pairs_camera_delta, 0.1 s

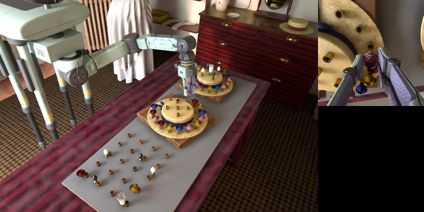R 151 -75 1219, 10 85 52, 76 -40 51, 24. Base. Camera 1639, 1 -78 -63

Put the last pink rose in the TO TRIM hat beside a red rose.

position x=+0 y=+11 z=+9 grip=-4 | base forward=+0 left=+0 turn_left=+0.0
